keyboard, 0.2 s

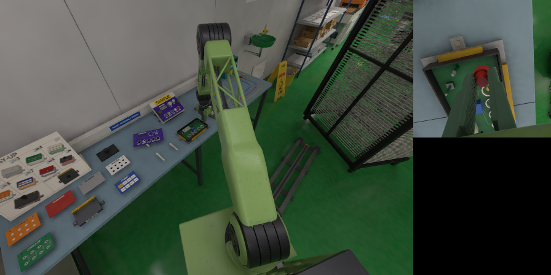R -21 864 936, 0 100 1, 75 0 -66, 17. Base. Camera 934, 0 75 66, 100 0 0

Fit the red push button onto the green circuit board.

> a14 f12 s15 e1 x5
